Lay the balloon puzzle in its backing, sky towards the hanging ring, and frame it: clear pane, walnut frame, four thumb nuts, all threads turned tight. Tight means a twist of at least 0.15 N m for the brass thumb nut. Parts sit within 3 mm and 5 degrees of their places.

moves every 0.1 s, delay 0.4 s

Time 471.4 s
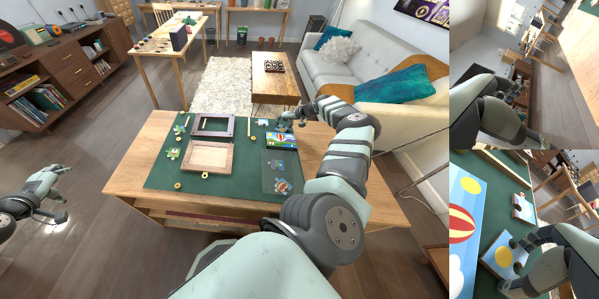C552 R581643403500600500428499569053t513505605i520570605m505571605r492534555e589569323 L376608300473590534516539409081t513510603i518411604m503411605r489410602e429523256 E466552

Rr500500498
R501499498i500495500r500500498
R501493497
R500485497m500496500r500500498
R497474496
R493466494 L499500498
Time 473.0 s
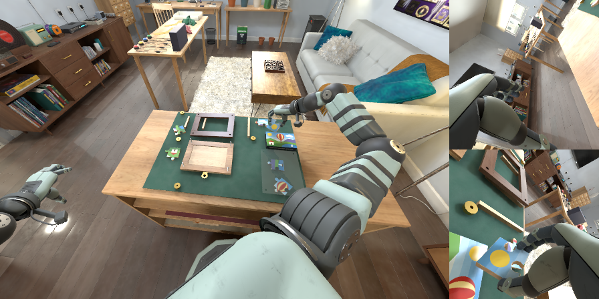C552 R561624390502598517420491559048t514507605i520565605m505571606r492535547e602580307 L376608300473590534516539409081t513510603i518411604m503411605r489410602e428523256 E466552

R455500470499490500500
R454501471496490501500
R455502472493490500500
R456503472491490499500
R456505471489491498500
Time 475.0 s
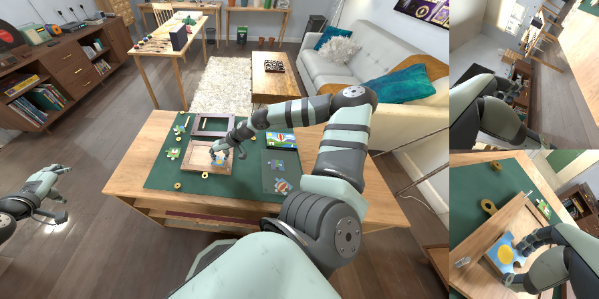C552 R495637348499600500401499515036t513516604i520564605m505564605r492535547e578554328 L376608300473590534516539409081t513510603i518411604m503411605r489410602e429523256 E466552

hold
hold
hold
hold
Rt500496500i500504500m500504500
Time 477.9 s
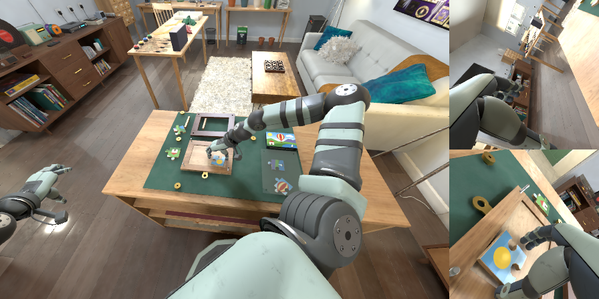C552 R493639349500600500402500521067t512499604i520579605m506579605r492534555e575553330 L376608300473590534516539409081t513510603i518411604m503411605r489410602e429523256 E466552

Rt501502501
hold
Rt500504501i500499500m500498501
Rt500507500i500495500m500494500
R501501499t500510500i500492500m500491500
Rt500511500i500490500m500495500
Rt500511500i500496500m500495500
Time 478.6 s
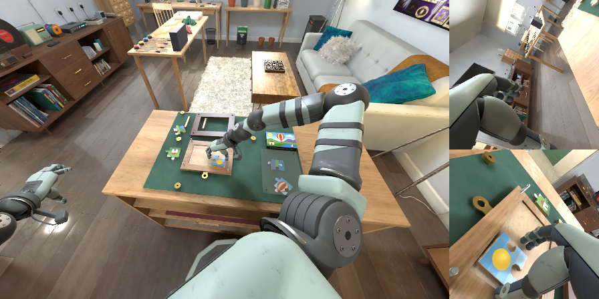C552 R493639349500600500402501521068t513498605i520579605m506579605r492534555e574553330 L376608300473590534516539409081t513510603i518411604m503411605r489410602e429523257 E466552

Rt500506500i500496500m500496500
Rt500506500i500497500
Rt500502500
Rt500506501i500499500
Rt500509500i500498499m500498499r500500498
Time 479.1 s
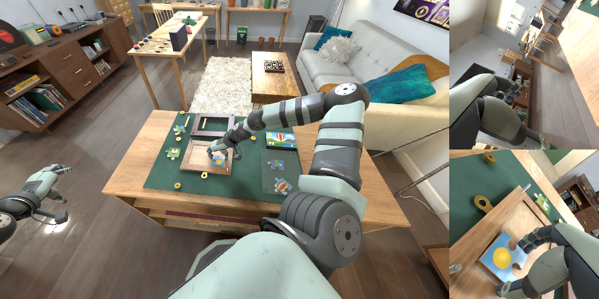C552 R493639349501600500402501521055t513503604i520570605m505571605r492534555e574553330 L376608300473590534516539409081t513510603i518411604m503411605r489410602e429523257 E466552

hold
Rt500509500i500498500m500497500r500500497
Rt501509500i500497500
Rm500496500r500500498
Rt501509500r500500498
Rr500500498
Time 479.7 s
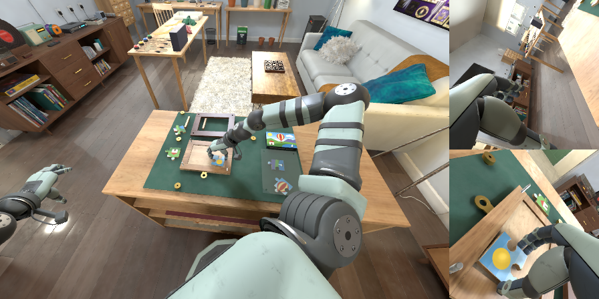C552 R493639349501600500402501521051t512505604i520568605m506568605r492534554e574553330 L376608300473590534516539409081t513510603i518411604m503411605r489410602e429523257 E466552

R502502497500496501500
R503502496500492501500r500501498
R503502497500493500500
hold
hold
R501501499
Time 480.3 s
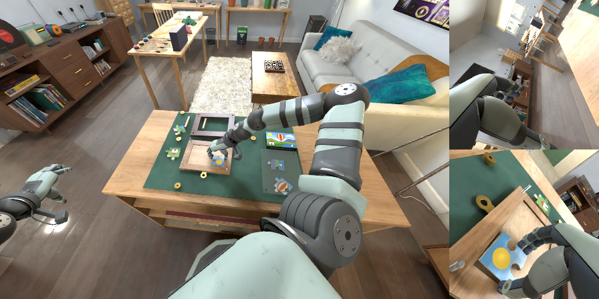C552 R493639349500600500402500519050t513506604i520568605m506568605r492534550e574553330 L376608300473590534516539409081t513510603i518411604m503411605r489410602e429523257 E466552

hold
R501501498500499500500
R502501498500498500500
hold
Rt499508500i499496500m500495499r500501499
hold
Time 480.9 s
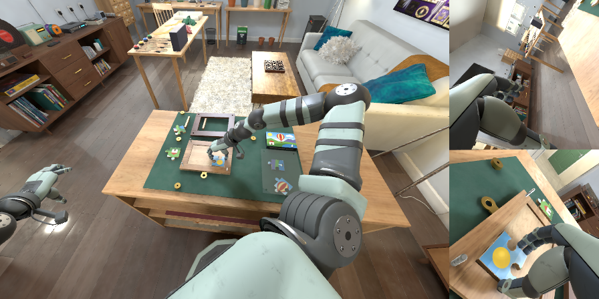C552 R493639349500600500401500513049t513506604i520568605m506568605r492535549e574553330 L376608300473590534516539409081t513510603i518411604m503411605r489410602e429523257 E466552

hold
R501500498500499500500
R502500498
hold
Rt500505500i500498500m500498500
Rt500501500i500499500m500499500
Rt500499500i500501500m500501500
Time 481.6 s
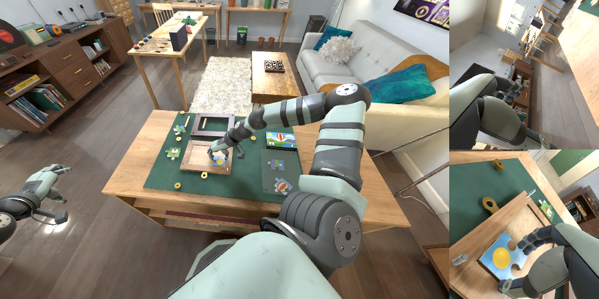C552 R494638349500600500401500511048t513507605i519568605m506567605r492536548e575553329 L376608300473590534516539409081t513510603i518411604m503411605r489410602e429523257 E466552

Rt500498500
Rt500498500i500501500m500501500
R501501499t500498500i500501500m500502500
Rt500496500i500504500m500504500
Rt500493500i500509500m500510500r500499502
Rt500493500i500509500m500510500r500499504
Rt501494500i500505500m500505500r500498505
Ri500501500r500499505
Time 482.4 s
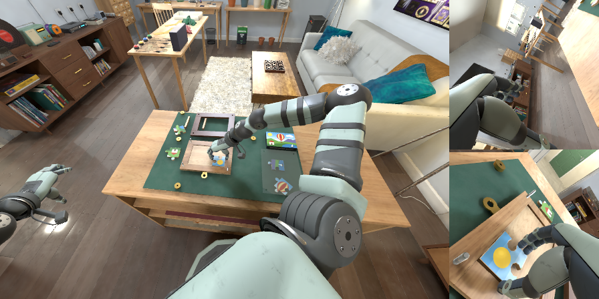C552 R494639349500600500401500511051t512505605i519569605m506569605r492536548e575553329 L376608300473590534516539409081t513510603i518411604m503411605r489410602e429523256 E466552

Rr500499504
hold
hold
R500488499t500501499
R501477500t500498499i500502500m500503500
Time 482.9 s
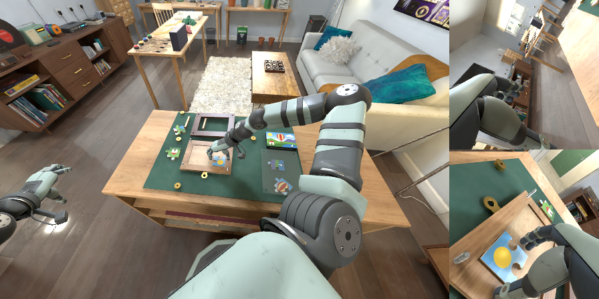C552 R494639348500600500401500511068t513497605i520578605m506578605r492534553e575553329 L376608300473590534516539409081t513510603i518411604m503411605r489410602e429523256 E466552

R507472505501502501500t500499500
R515473512502505502500t499500500
R525479522506513505500t500502500
R534487530510522509500t500502500
R539492534512526510500
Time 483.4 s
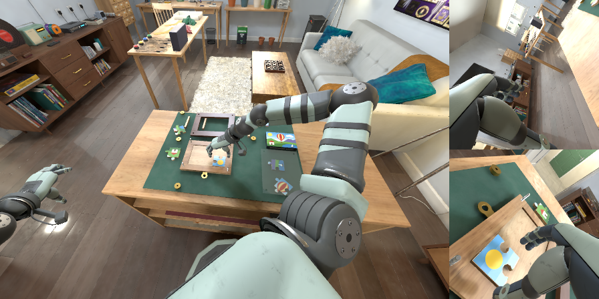C552 R495633349500600500401500511069t513497604i520579605m506579605r492534555e577552328 L376608300473590534516539409081t513510603i518411604m503411605r489410602e429523256 E466552

R538493533512526508500
R537494533511527505500
R537494534510528503500e513534482
R537496536507528501500e506514491
R537498536503528500500
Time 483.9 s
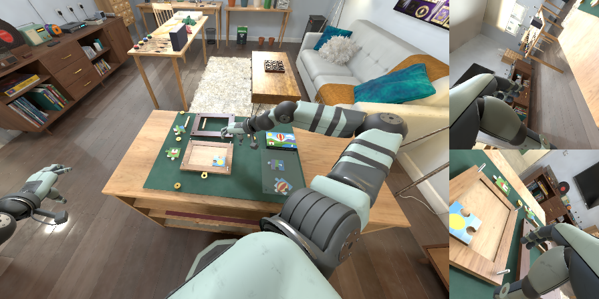C552 R510624364489598517411483542069t513498604i520580605m506580605r492534555e595564316 L376608300473590534516539409081t513510603i518411604m503411605r489410602e429523256 E466552

R537499537499528500500
R538502537494528500500
R537503537490527501500
R536504537488527502500
R535504537488526504500
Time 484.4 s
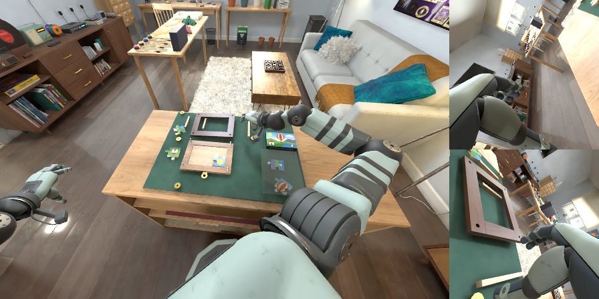C552 R531623385498595531444473578069t513498604i520580605m506580605r492534555e602580309 L376608300473590534516539409081t513510603i518411604m503411605r489410602e429524257 E466552

R533506535488525506500
R528511528490521506500
R521516520493516505500
R512520510497509502500
R504520502
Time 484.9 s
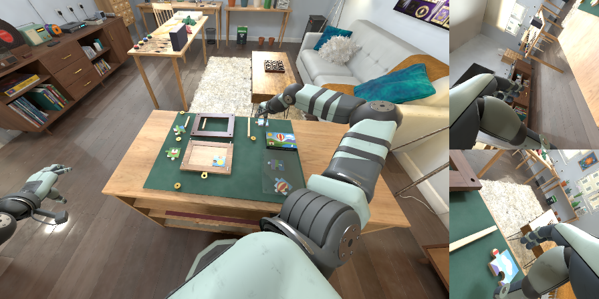C552 R551626405505599509490491599069t513498604i520580605m506580605r492534555e590559320 L376608300473590534516539409081t513510603i518411604m503411605r489410602e429524256 E466552

R500512499501500500500
R500504498
hold
hold
R501503500500501500500
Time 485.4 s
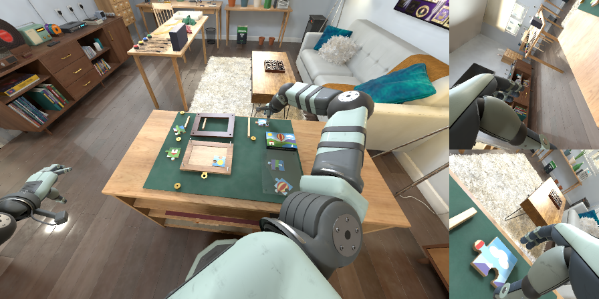C552 R559636412500600500510500599069t513498604i520580605m506580605r492534555e579557328 L376608300473590534516539409081t513510603i518411604m503411605r489410602e429523256 E466552

R502508500
R502509500
R501509499
R500509499
R500507499
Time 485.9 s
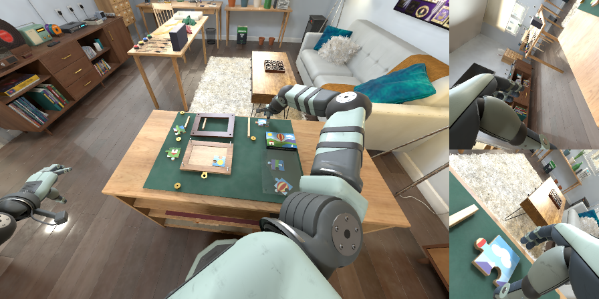C552 R559638412500600500511500599069t513498604i520580605m506580605r492534555e578558329 L376608300473590534516539409081t513510603i518411604m503411605r489410602e429523256 E466552

R500504498
hold
R500499498
Rt500503500i500499500m500497500
Rt500507500i500495500m500494500
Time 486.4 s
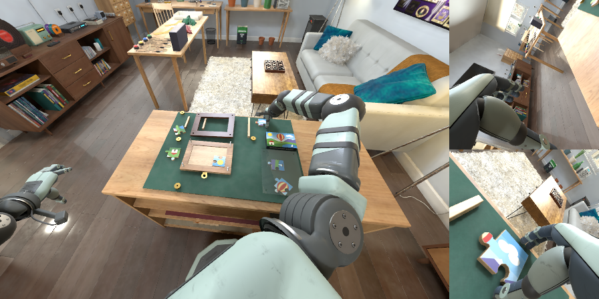C552 R560643413500600500511500599069t513498604i520580605m506580605r492534555e577560330 L376608300473590534516539409081t513510603i518411604m503411605r489410602e429523256 E466552

Rt500510500i500492500m500490500
Rt500506500i500489500m500488500
Rt500506500i500495500m500495500
Rt500501500i500495500
Rt500504500i500499500m500499500
Rt500508500i500497500m499496500r500500499
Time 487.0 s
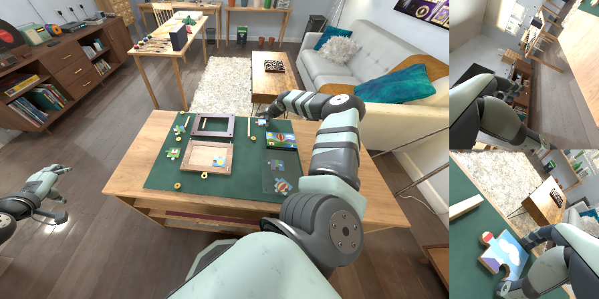C552 R560643413500600500511500599059t513504604i520575605m506577605r492534555e577560330 L376608300473590534516539409081t513510603i518411604m503411605r489410602e429523256 E466552

Rt500510500i500496500m499495500r500500497
hold
Rt500509500i500495500m500494500
Rr500500498
Rr500500498
R500498499
R499493498r500500498
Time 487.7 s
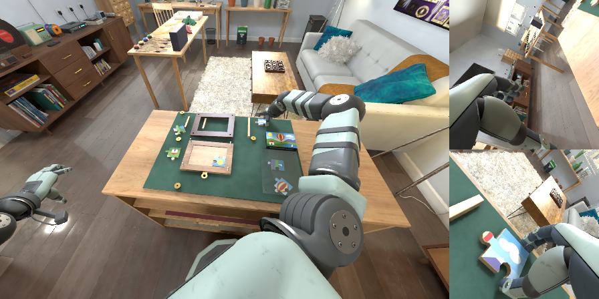C552 R560643413500600500511500599051t513507604i520571605m505572605r492534553e577560330 L376608300473590534516539409081t513510603i518411604m503411605r489410602e429523256 E466552

R499485498
R497474497
R494467494500499500500t501510500m500495499r500501498
R486466489501492498500
R478471484502484495500e511492491
R473480480503478494500
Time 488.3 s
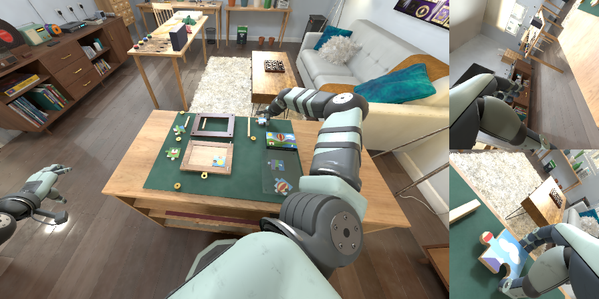C552 R559639412500600500511500599051t513507605i520571605m506571606r492534550e578559329 L376608300473590534516539409081t513510603i518411604m503411605r489410602e429523256 E466552

R470490479504474493500r500501499
R469494478504471493500
R469495478505471494500
R470495478506471495500
R470495477507471495500
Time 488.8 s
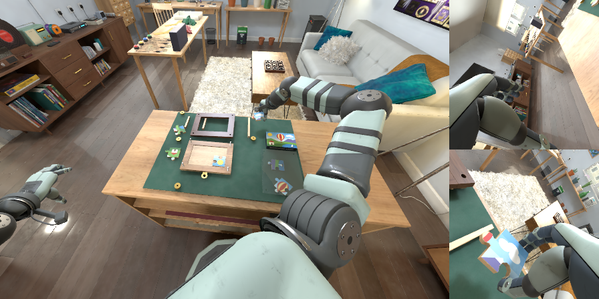C552 R549625406506600505485497599051t513507605i520571605m506571605r492535548e584554324 L376608300473590534516539409081t513510603i518411604m503411605r489410602e429523256 E466552

R469495477507471496500
R470496477506471498500
R470497477505471499500
R470497478504471499500
R470498478503470499500e494499505
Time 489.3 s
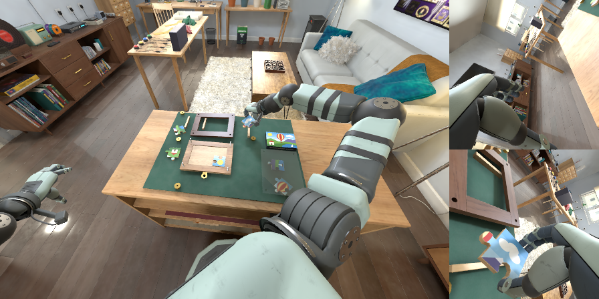C552 R532623395511597521435491575051t513507605i520571605m506571605r492536547e590556320 L376608300473590534516539409081t513510603i518411604m503411605r489410602e429523256 E466552

R470499477502470500500e491496507
R469499478501470501500
R469499478500470501500
R469500478499470500500
R469500479498470499500
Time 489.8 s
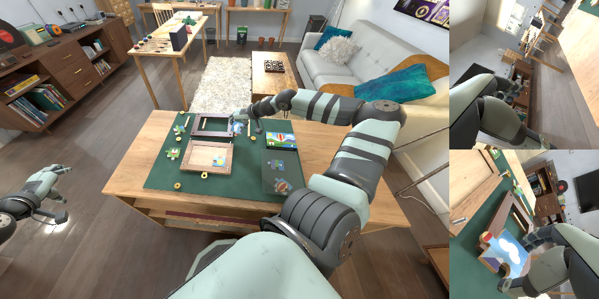C552 R515622384498595532405488528051t513507605i520571605m506571605r492536547e591558319 L376608300473590534516539409081t513510603i518411604m503411605r489410602e429523256 E466552

R469501479497470497500
R468501479496470496500
R468502480495471496500
R469503479495471495500
R469503479496471493500
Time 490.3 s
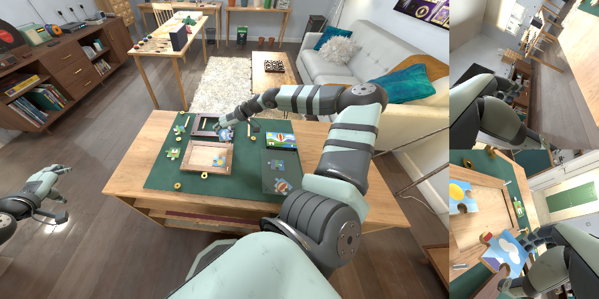C552 R498622372482595524404488473051t513507605i520571605m506571605r492536547e580551326 L376608300473590534516539409081t513510603i518411604m503411605r489410602e429524256 E466552

R469502479497471492500
R468502479498472492500
R468503479498472492500
R469505479499471492500
R471507480500473492500
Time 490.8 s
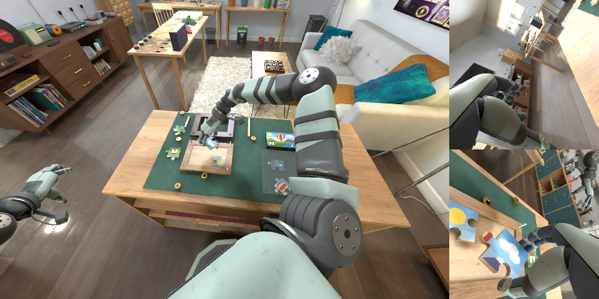C552 R481624361483598506432493427051t513507605i520571605m506571605r492536547e553546334 L376608300473590534516539409081t513510603i518411604m503411605r489410602e429523256 E466552

R476513483501478494500
R484520488501485496500
R493523494501493498500
R499521498
R501513499
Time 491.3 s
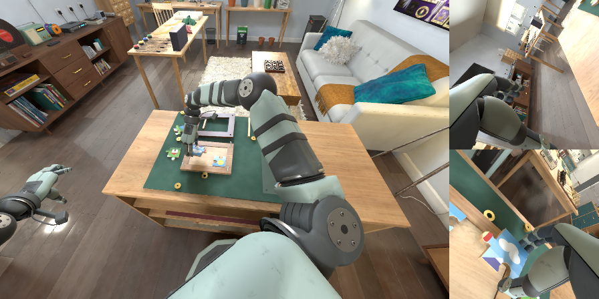C552 R465627351497600499477499403051t513507605i520571605m506571605r492536547e520548332 L377608300473590534516539409081t513510603i518411604m503411605r489410602e430523256 E466552

hold
R501499499
hold
hold
hold
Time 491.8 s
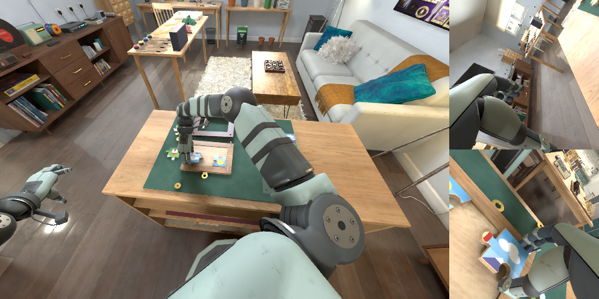C552 R462637349500600500487500401051t513507605i520571605m506571605r492536547e510556330 L377608300473590534516539409081t513510603i518411604m503411605r489410602e430523256 E466552

R502500500
R502500500500499500500
hold
R501499499500500500500
hold
hold
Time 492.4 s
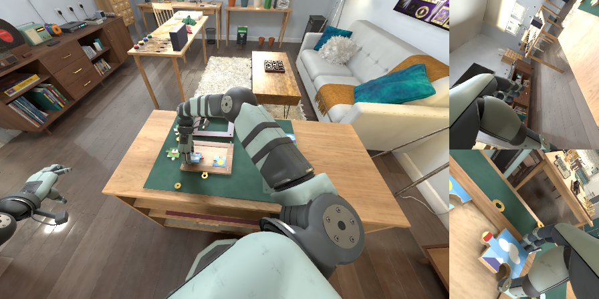C552 R462637349500600500487500401051t513507605i520571605m506571605r492536547e510556330 L377608300473590534516539409081t513510603i518411604m503411605r489410602e430523256 E466552

R503501497500501501500
R504503496
R504502497
hold
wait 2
R500500499
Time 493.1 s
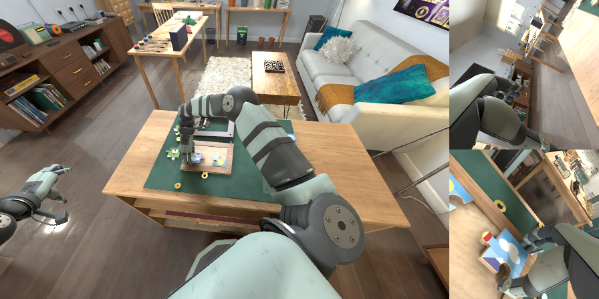C552 R463638348499600500486500401051t513507605i520571605m506571605r492536547e511555330 L377608300473590534516539409081t513510603i518411604m503411605r489410602e430523256 E466552

R500501500
hold
hold
hold
Rt500505500i499498500m500498500
Rt500501500i500500501m500500501
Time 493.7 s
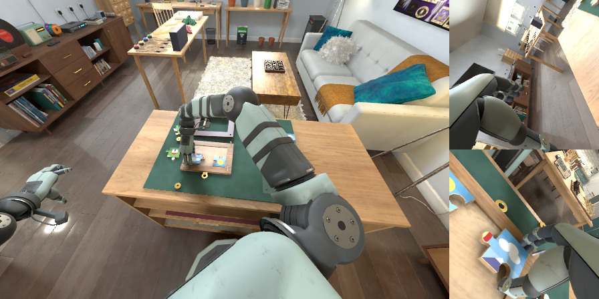C552 R463638349499600500486500401051t513507605i520571605m506571605r492536547e511556330 L377608300473590534516539409081t513510603i518411604m503411605r489410602e430523256 E466552

Rt500499500i500501500m500501500
Rm500501500
Rt500499500i500501500m500501500
Rt500499500i500502500m500502500
Rt500496500i500504500m500505500
Rm500506500
Rt500498500
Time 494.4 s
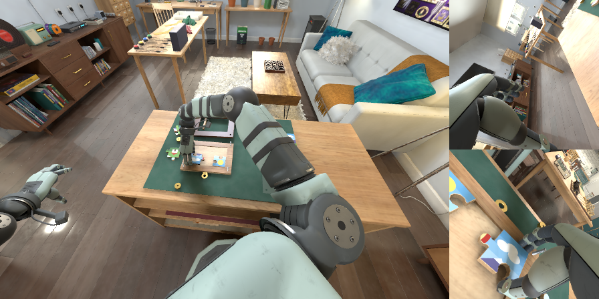C552 R463638349499600500486500401054t513505605i520572606m506572605r492536547e511556330 L377608300473590534516539409081t513510603i518411604m503411605r489410602e429523256 E466552

Rm500504500
hold
hold
Rm500501500
Rm500499500
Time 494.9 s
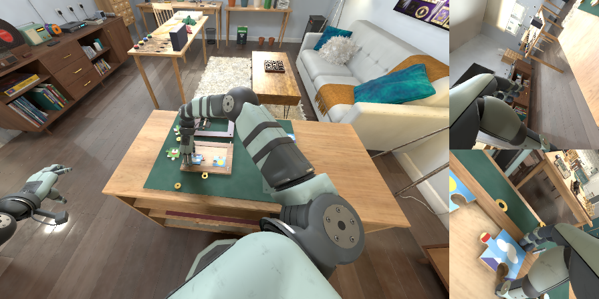C552 R463638349499600500486500401061t513502605i520576606m506577605r492536547e511556330 L377608300473590534516539409081t513510603i518411604m503411605r489410602e430523256 E466552

R500495499
R500486499m500498500
R501477499i500501500m500499500r500499503
R502472499r500499504
R501475498r500499504
R501487498r500499505
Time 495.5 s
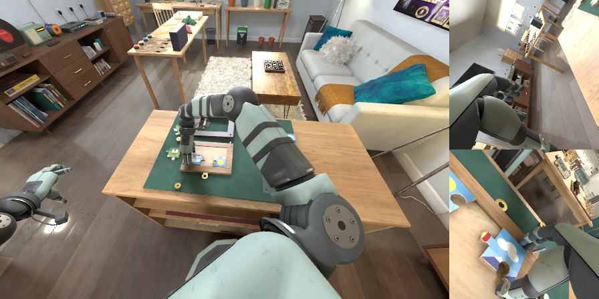C552 R463638349499600500486500401062t513502605i520576606m506578605r492536547e511555330 L377608300473590534516539409081t513510603i518411604m503411605r489410602e430523256 E466552

Rt500499500r500499505
hold
hold
R500499499
hold
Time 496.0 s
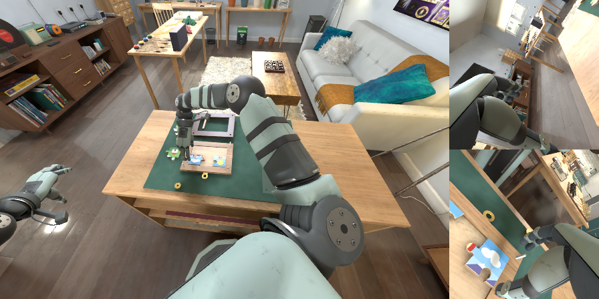C552 R463627348499600500486500401062t513502605i520577606m506577605r492534552e513548329 L377608300473590534516539409081t513510603i518411604m503411605r489410602e429523256 E466552

B503504500
B509511500
B516519500
B523526501
R497500499 B529533501
R498500499501500500500 B534539501
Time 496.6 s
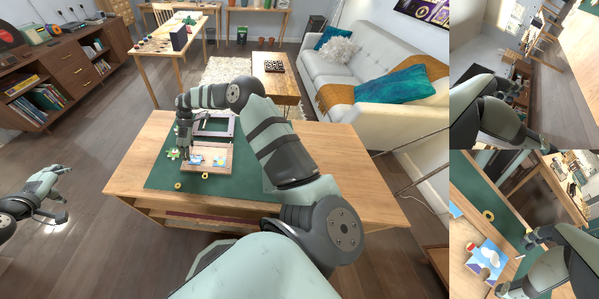C552 R463627348499600500486500401063t513501605i520577606m506577605r492534555e512548329 L376608300473590534516539409081t513510603i518411604m503411605r489410602e429523256 E466552

R501499499 B539545501
B541548501
B543550501
B544550501
B544550501
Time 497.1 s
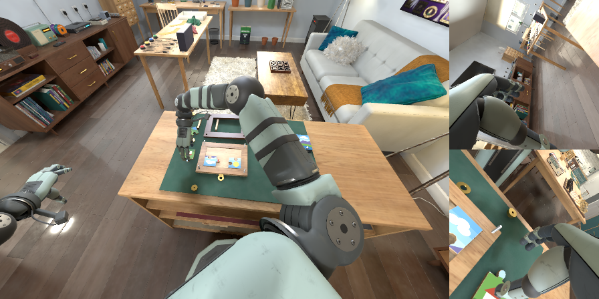C552 R462627349499600500486500401063t513501605i520577606m506577605r492534555e512549329 L376608300473590534516539409081t513510603i518411604m503411605r489410602e429524256 E466552

B542549501
B539546501
B535541501
B531536500
B526529500
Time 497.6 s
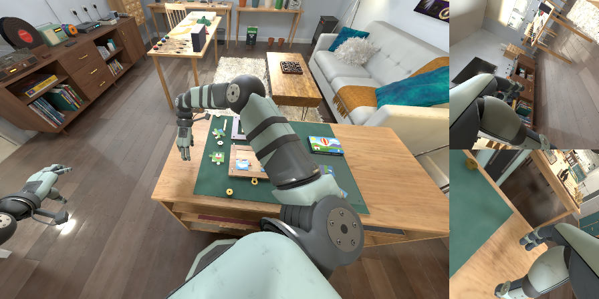C552 R463627349499600501486500401063t513501605i520577606m506577605r492534555e513548329 L377608300473590534516539409081t513510603i518411604m503411605r489410602e430523256 E466552

B519521500
B512514501
hold
hold
hold
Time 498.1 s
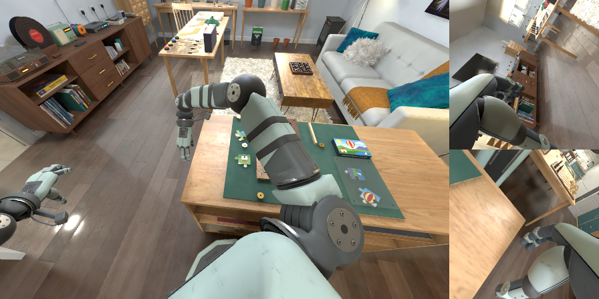C552 R464627348499600501486501401063t513501605i520577606m506577605r492534555e514548329 L377608300473590534516539409081t513510603i518411604m503411605r489410602e431523256 E466552

hold
hold
hold
hold
hold
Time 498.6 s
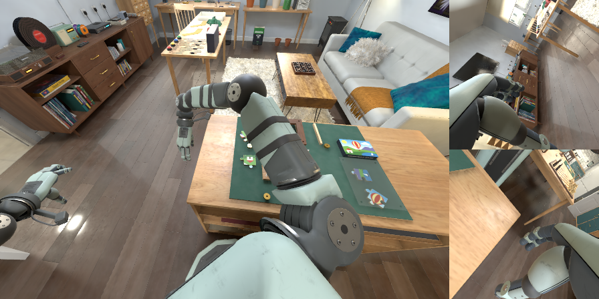C552 R463627349499600501486501401063t513501605i520577606m506577605r492534555e513548329 L377608300473590534516539409081t513510603i518411604m503411605r489410602e429523256 E466552

hold
hold
R507499499499513501500t500498500i500503500m500502500
R514498499497526501500t500497500m500503500
R518496499496530502500i500503500
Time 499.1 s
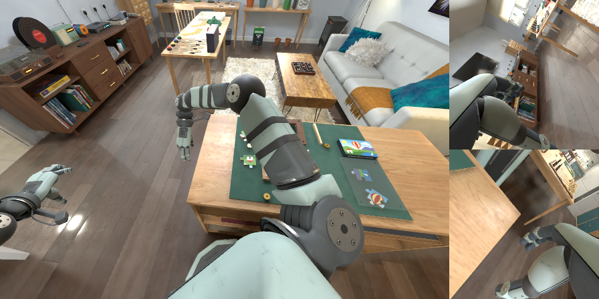C552 R463627349499600501486500401063t513501605i520577606m506577605r492534555e513548329 L377608300473590534516539409081t513510603i518411604m503411605r489410602e430523256 E466552

R518496498497531503500
R517497498497531503500
R516497498497530503500
R516497499498531504500
R516497498498531504500
